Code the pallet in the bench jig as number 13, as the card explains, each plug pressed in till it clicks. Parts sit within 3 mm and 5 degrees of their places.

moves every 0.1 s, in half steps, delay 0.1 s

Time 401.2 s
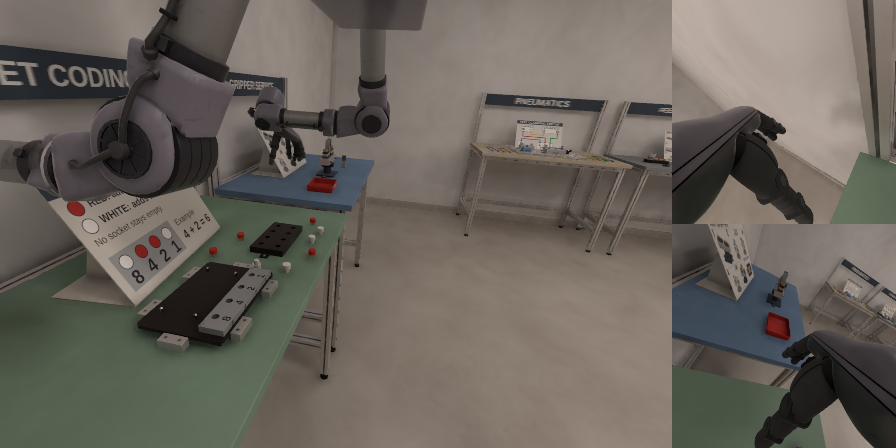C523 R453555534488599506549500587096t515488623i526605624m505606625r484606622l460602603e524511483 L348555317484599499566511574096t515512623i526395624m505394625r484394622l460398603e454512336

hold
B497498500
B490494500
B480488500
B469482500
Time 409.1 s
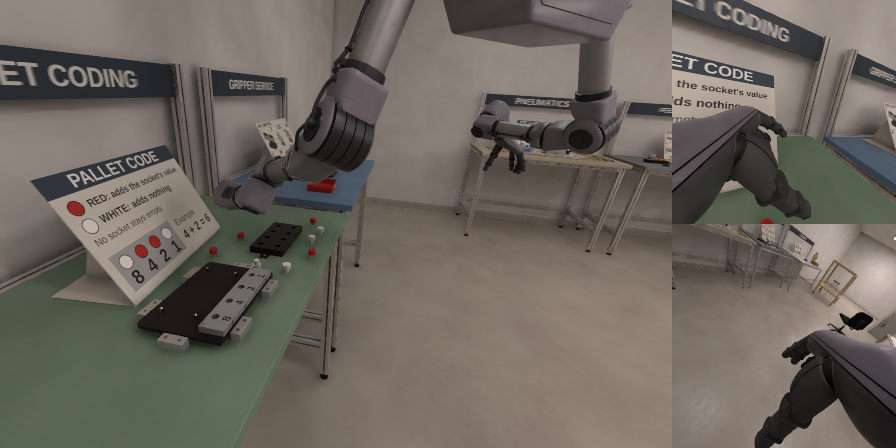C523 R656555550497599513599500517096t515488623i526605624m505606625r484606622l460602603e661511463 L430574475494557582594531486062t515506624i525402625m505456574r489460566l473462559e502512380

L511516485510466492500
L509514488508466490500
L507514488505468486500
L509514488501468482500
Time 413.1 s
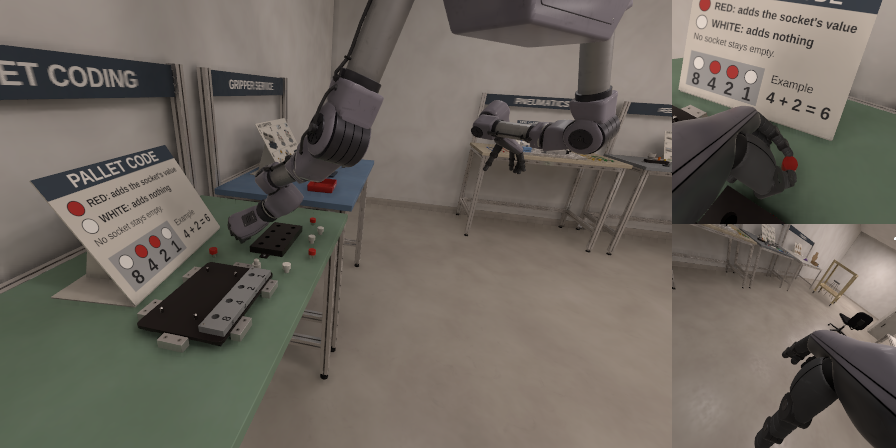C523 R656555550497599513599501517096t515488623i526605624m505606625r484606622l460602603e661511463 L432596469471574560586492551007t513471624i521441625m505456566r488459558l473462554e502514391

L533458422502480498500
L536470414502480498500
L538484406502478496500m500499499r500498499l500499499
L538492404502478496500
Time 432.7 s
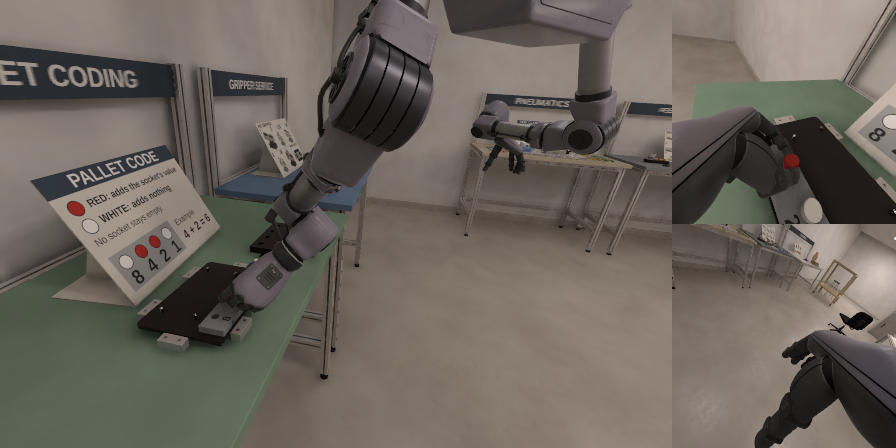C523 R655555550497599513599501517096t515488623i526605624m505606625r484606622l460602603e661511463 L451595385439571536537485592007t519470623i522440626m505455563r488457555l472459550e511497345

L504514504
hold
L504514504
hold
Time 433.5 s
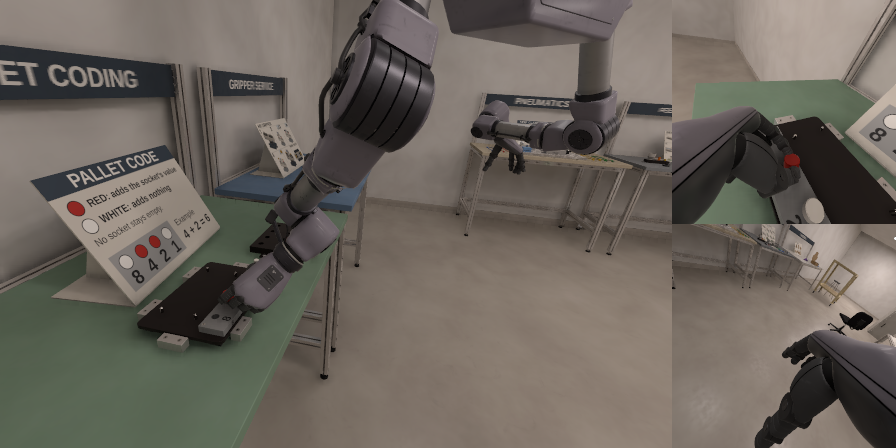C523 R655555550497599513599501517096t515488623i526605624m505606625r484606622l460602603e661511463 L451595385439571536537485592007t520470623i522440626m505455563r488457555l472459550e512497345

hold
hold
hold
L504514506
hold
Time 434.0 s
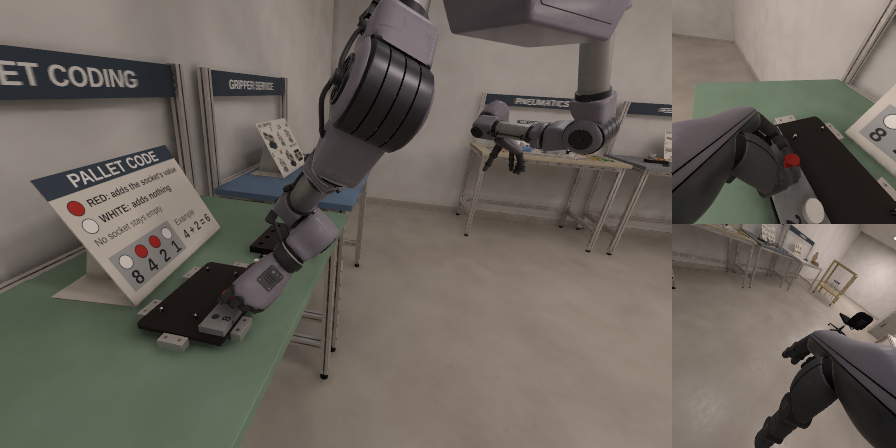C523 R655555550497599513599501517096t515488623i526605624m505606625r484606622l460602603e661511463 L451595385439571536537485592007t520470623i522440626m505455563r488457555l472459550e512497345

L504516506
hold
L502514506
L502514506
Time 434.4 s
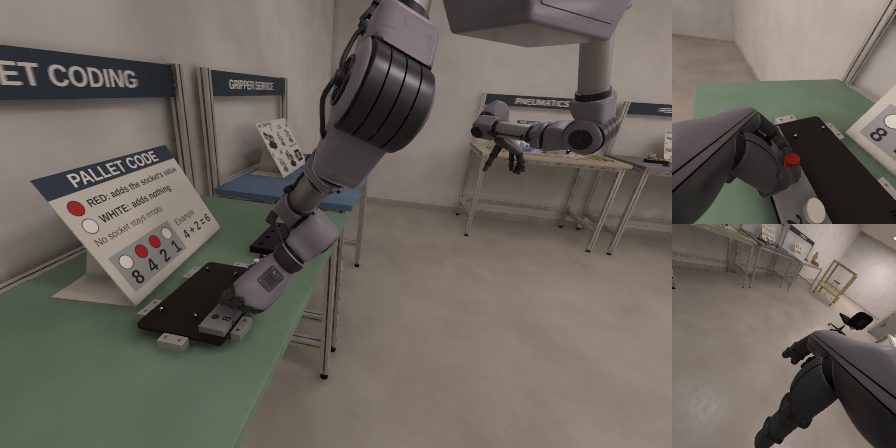C523 R655555550497599513598501517096t515488623i526605624m505606625r484606622l460602603e661511463 L451595385439571536537485592007t521469623i522439626m505455563r488457555l472459550e512497345

hold
hold
L502516506
hold
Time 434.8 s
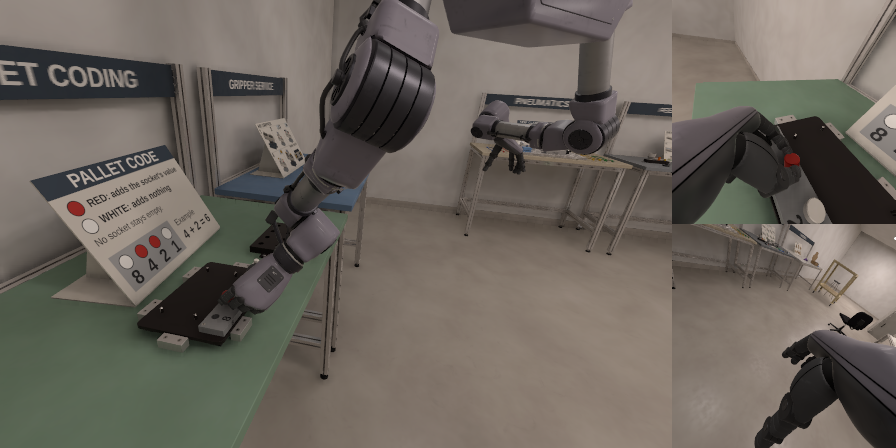C523 R655555550497599513599501517096t515488623i526605624m505606625r484606622l460602603e661511463 L451595385439571536537485592007t521469623i522439626m505455563r488457555l472459550e512497345

L504518506
hold
hold
L502516506
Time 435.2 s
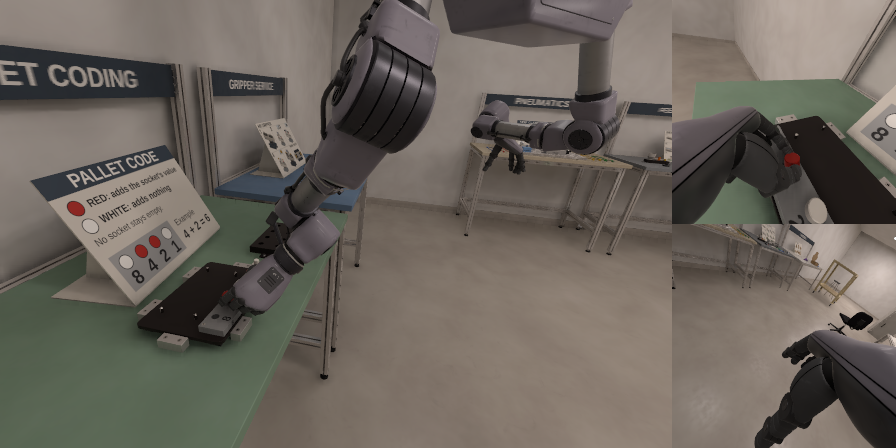C523 R655555550497599513598501517096t515488623i526605624m505606625r484606622l460602603e661511463 L451596385439571536537485592007t522469623i522439626m505455563r488457555l472459550e512497345

L502518506
hold
hold
hold
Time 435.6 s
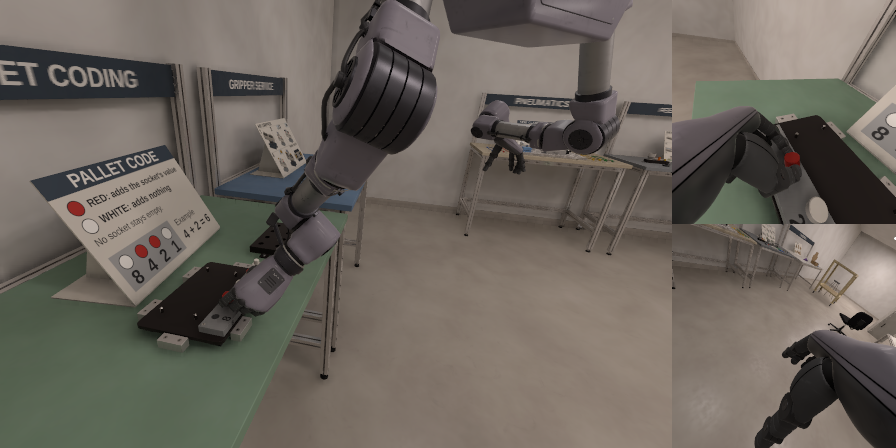C523 R655555550497599513599501517096t515488623i526605624m505606625r484606622l460602603e661511463 L452596385439571536537485592007t522469623i522439626m505455563r488457555l472459550e512498345

L502500502500500498500
L500498502
L498498502
L502498498t504473490i498527487
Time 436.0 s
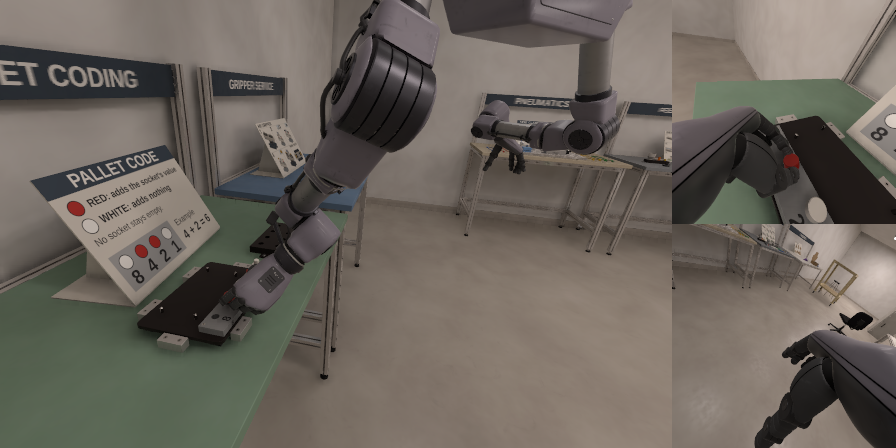C523 R656555550497599513599501517096t515488623i526605624m505606625r484606622l460602603e661511463 L451596385440571537537485592007t517470624i522440625m505455563r488457555l472459550e512497344

L504498496
Lt508472489
hold
Lt507473490i498525488
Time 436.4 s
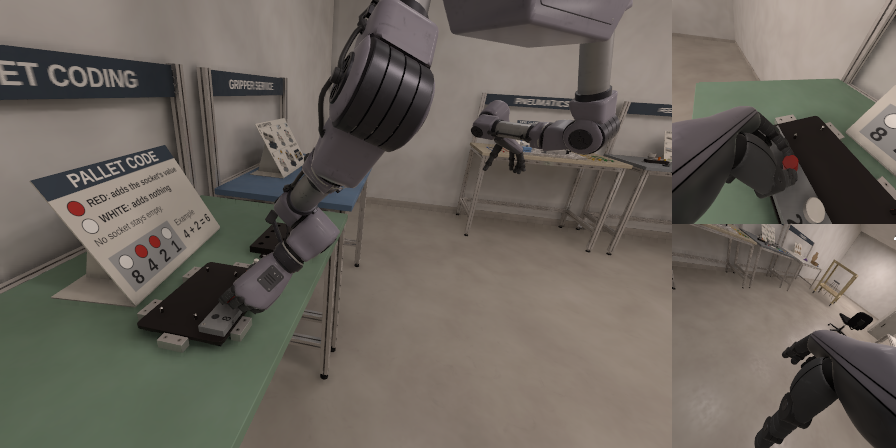C523 R656555550497599513599501517096t515488623i526605624m505606625r484606622l460602603e661511463 L451595385440571536537485592007t515470624i522441625m505455563r488457555l472459550e511497344

hold
L500502502
L498504504t507474490
L496504506
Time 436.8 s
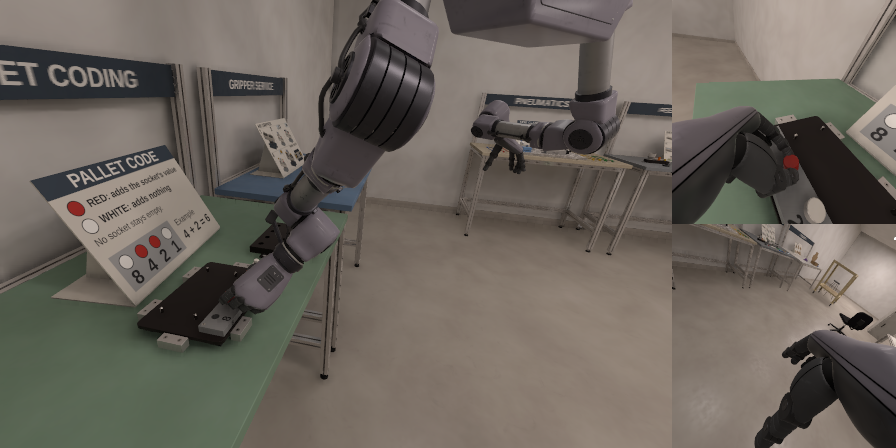C523 R656555550497599513599501517096t515488623i526605624m505606625r484606622l460602603e661511463 L451595385440571536537485592008t517471624i522441625m505455563r488457555l472459550e511497344

L494504508
L496502508500500500500
L498502506
hold
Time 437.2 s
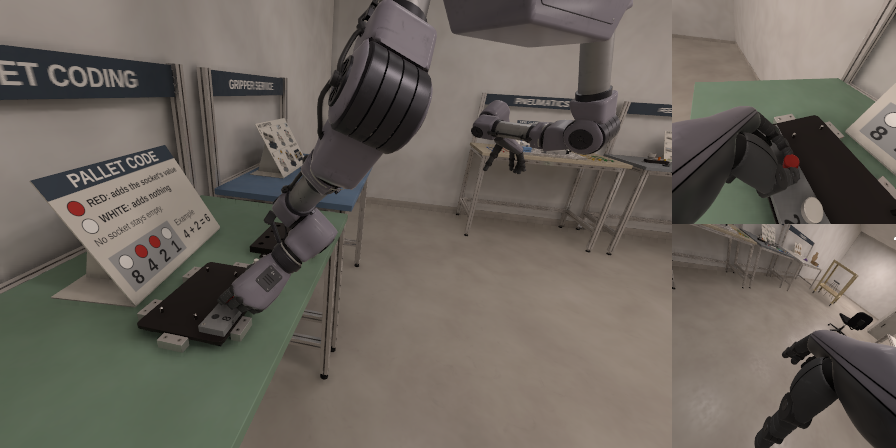C523 R656555550497599513598501517096t515488623i526605624m505606625r484606622l460602603e661511463 L451596385440572535537485592008t518471624i522441625m505455563r488457555l472459550e511498345

hold
Lt506473489
hold
L498502506
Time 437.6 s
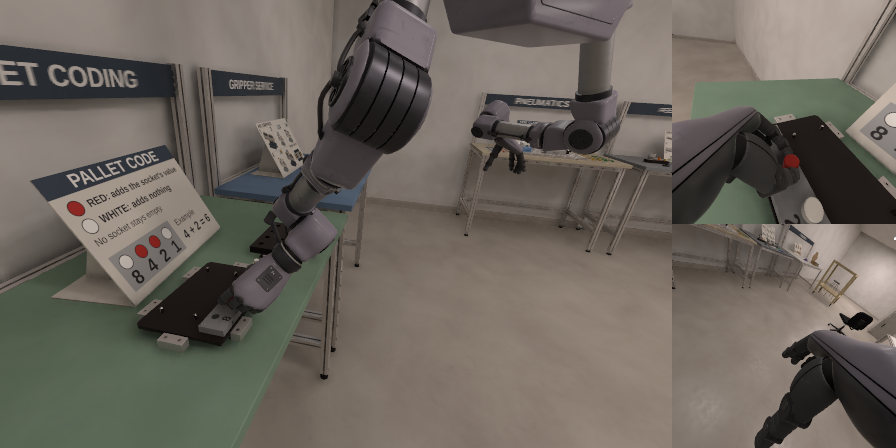C523 R656555550497599513599501517096t515488623i526605624m505606625r484606622l460602603e661511463 L451596385440572535537485592008t518471624i522441625m505455563r488457555l472459550e511498345

hold
Lt505480493i498520492
L500500502t501493498i499507498
L500500500t500501500i500500499
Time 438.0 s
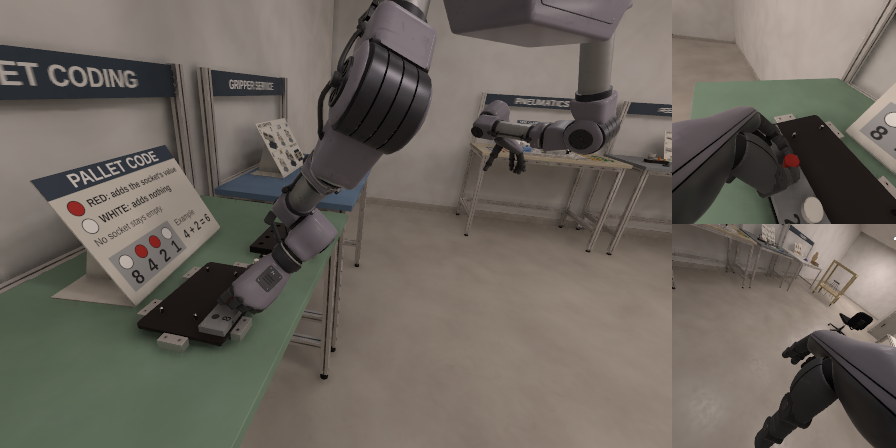C523 R656555550497599513599500517096t515488623i526605624m505606625r484606622l460602603e661511463 L451596385440572535537486592007t519470624i522440626m505455563r488457555l472459550e511498346

L502498504496500504500i500499500
L504494506492500506500t500501500
L504496506494500506500
L500498502t500503500i500498500
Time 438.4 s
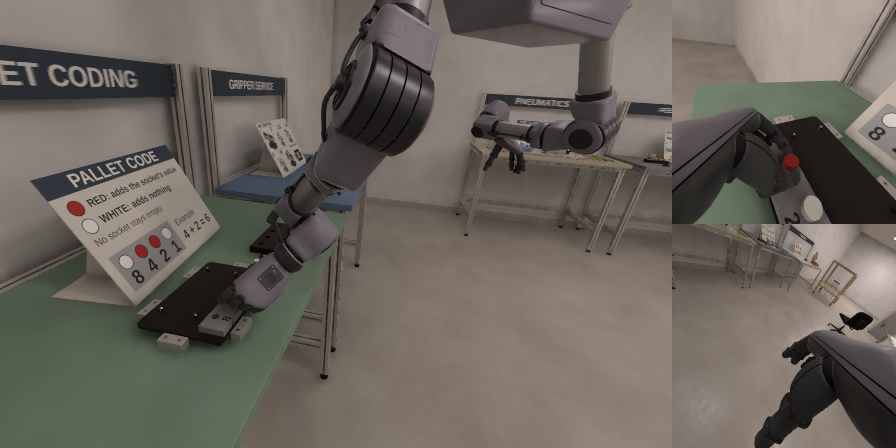C523 R656555550497599513599500517096t515488623i526605624m505606625r484606622l460602603e661511463 L451595386438571534537489592011t518472624i522438626m505455563r488457555l472459550e512498346

Lt500506500i501493499m500501503r500501503l500501502
Lt498506500i501492499m500501507r500501505l500501504
Lt497503500i500495500m500502507r500501505l500501504
Lt497499500m500500506r500501505l500501505
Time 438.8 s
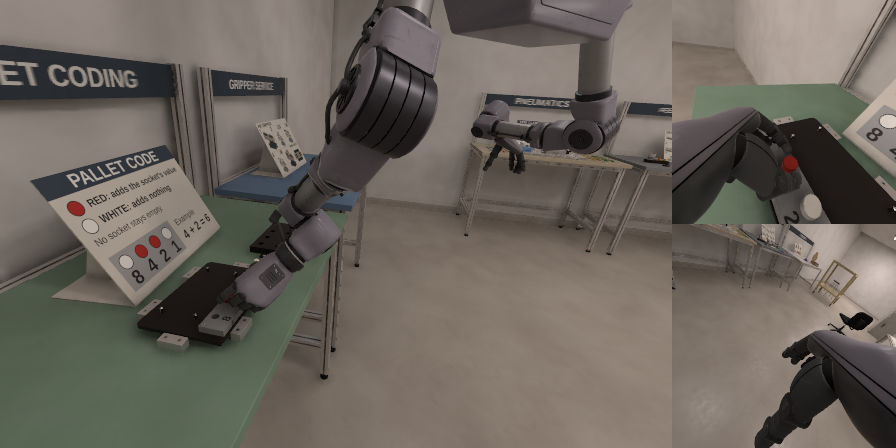C523 R656555550497599513599500517096t515488623i526605624m505606625r484606622l460602603e661511463 L451595386437570533537490592018t518477624i522432625m505456566r488458558l472460552e513499347

Lt498497500m500500506r500502506l501502506
L500502500t499494500i499504500
L500504500t500492500i499507500
Lt500491500i499506500
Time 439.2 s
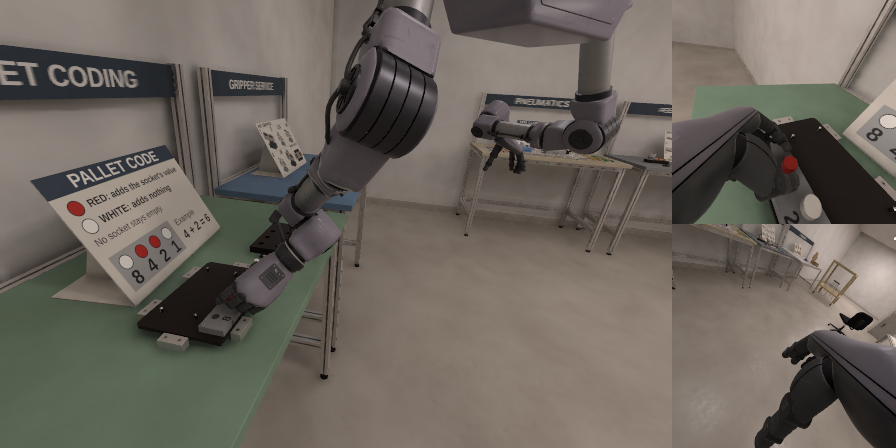C523 R656555550497599513599500517096t515488623i526605624m505606625r484606622l460602603e661511463 L451595386437570533537490592014t515474624i522432626m505457574r489460565l473462559e513499347

Lt500497500i499506500
Lt500501500i500502500
Lt501492497i499511496m500500498r500500499l500500499
Lt502480493i498520491m500500497r500500497l500500497
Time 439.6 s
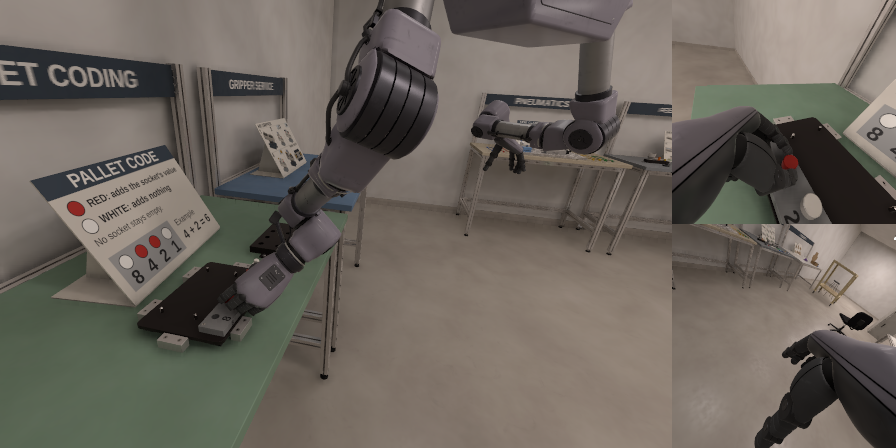C523 R656555550497599513599500517096t515488623i526605624m505606625r484606622l460602603e661511463 L451596386437570533537490592009t515471624i522437626m505457575r489460566l473463560e513499347

Lt503472489i498526487
Li498524489m500500497r500500497
L500506498t505473490i498524489m500500497r500500497l500500498
L502512498t506474490m500500497l500500498
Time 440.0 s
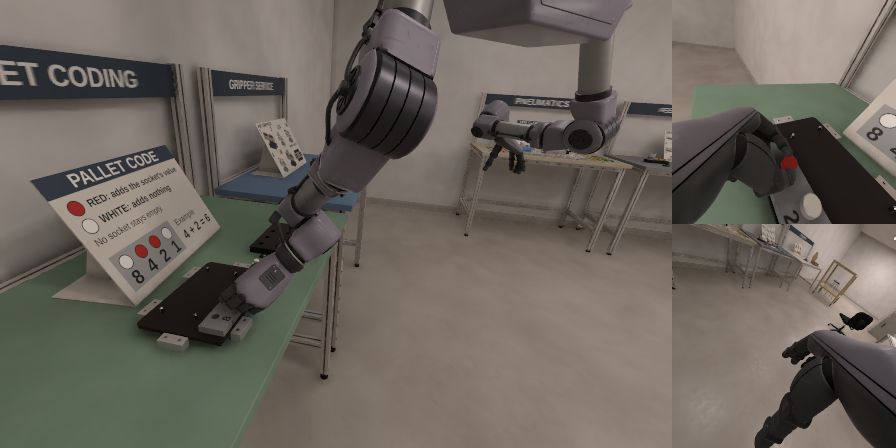C523 R656555550497599513599500517096t515488623i526605624m505606625r484606622l460602603e661511463 L451596386437570533537490592005t513469623i522440625m505457571r489460563l473463557e513499347

L504514498m500500497r500500497l500500498
L506514498m500500497r500499497l500500498
L506512496
Lt503475490i498526488m500500497r500499498l500499498
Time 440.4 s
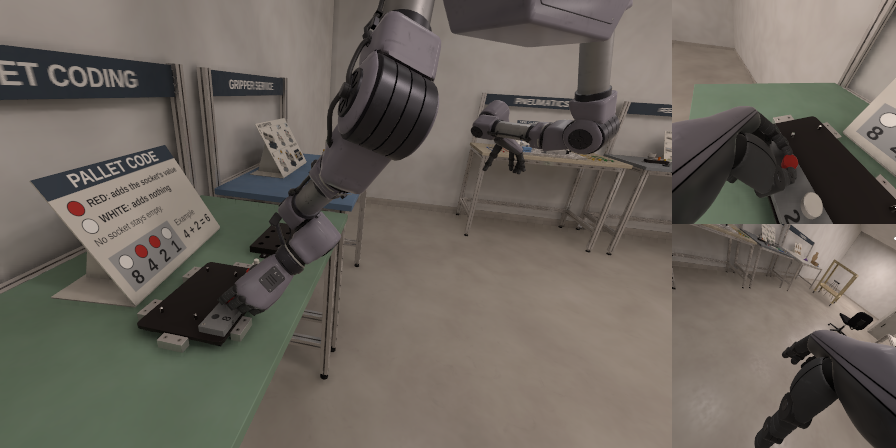C523 R655555550497599513598501517096t515488623i526605624m505606625r484606622l460602603e661511463 L451596386437570534538490592005t515468623i522439625m505457567r488459559l473462554e514500347

L506512496
Lm500500497r500499498l500499498
L508514496
hold
Lm500498499r500499499l500499499
hold
